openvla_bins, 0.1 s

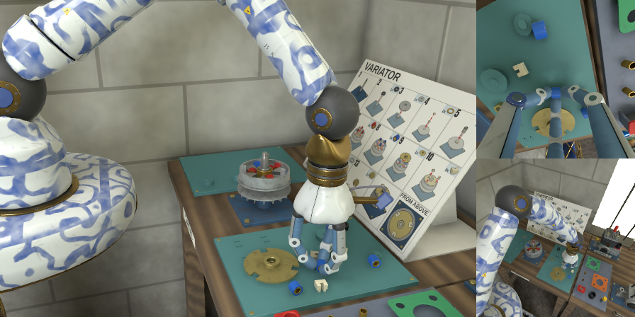R 132 167 716, 0 92 40, -56 33 -76, 11, tips 0 -15 147, 13 8 147, -9 5 147. Base. Camera 1265, 0 -92 -40

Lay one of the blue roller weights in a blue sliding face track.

128 128 128 128 128 128 0 128 128 128 128 128 128 128 128 128 128 128 128
